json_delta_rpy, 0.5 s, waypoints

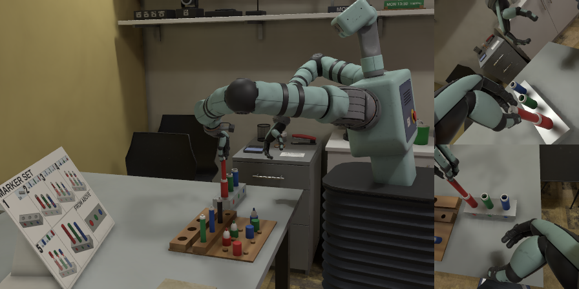R 394 1 172, -46 62 -64, 77 -8 -63, 44, tips 13 11 104, 20 68 105, 6 67 105. L 518 168 182, 1 0 -100, -17 99 0, 10, tips 13 -25 105, 21 -47 105, 6 -47 105. Base. Camera -231 1541 610, 48 -85 -24, -88 -48 -3

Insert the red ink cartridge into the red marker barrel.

{"right": {"position": {"x": 0.2, "y": 0.0, "z": 0.0}, "grip": 0.54, "thumb": {"thumb_x": 0.1, "thumb_y": 0.7, "thumb_z": 0.6}, "index": {"index_x": -0.1, "index_y": 0.2, "index_z": -0.3}, "middle": {"middle_x": -0.2, "middle_y": -0.7, "middle_z": 0.5}}, "left": {"position": {"x": 0.0, "y": 0.4, "z": -62.7}, "rotation": {"roll": 0.0, "pitch": -0.1, "yaw": 0.0}, "grip": 0.00, "thumb": {"thumb_x": 1.1, "thumb_y": -5.8, "thumb_z": -2.0}, "index": {"index_x": -1.2, "index_y": 4.5, "index_z": -1.6}, "middle": {"middle_x": 0.0, "middle_y": 0.9, "middle_z": -0.4}}, "base": {"forward": 0.0, "left": -0.1, "turn_left": 0.0}}
